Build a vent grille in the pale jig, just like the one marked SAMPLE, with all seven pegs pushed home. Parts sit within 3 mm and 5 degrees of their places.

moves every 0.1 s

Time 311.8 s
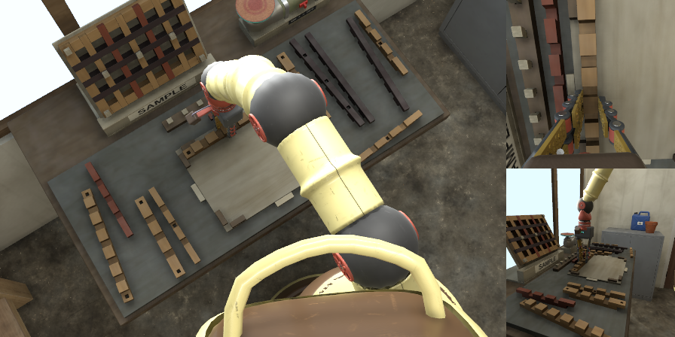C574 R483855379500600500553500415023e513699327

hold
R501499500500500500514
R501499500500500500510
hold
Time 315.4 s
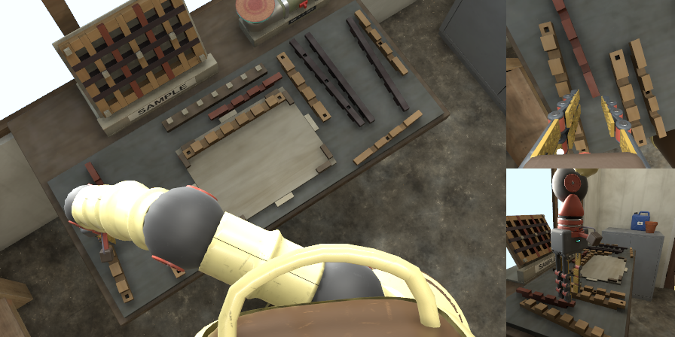C574 R418846310501600500597499526037e478693284

R471506466500483501500
R482508478500489501500
R492508489499494501500
R498505497
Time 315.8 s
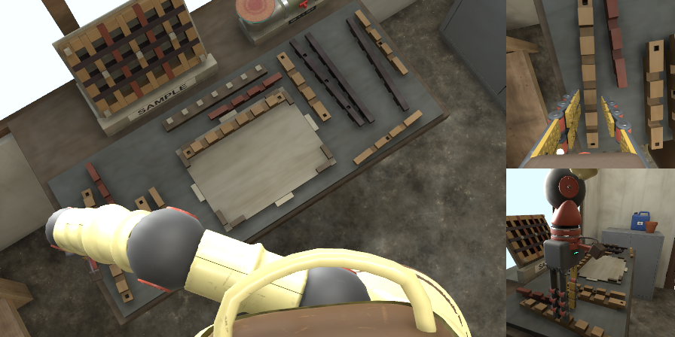C574 R411850302501600500592499540037e473698278

R500501499
R501498499500500501500
hold
R501499499
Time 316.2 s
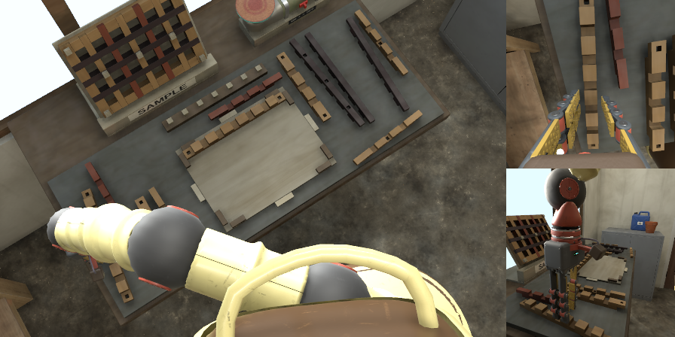C574 R411850302500600500592500540037e473698278

R501506500
R501513501
R502514501
R501510500500500500464
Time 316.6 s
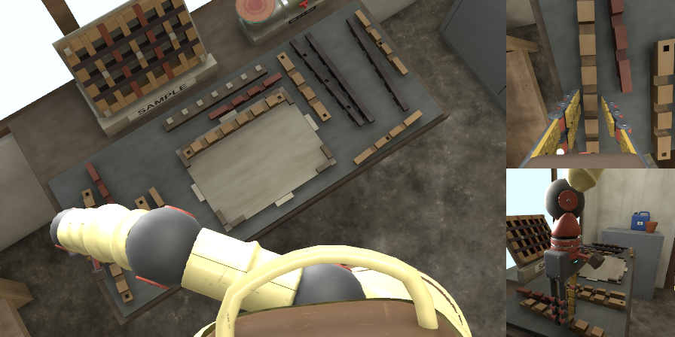C574 R411856302501600500592500540037e471702279

R501505499
hold
R502499499
hold
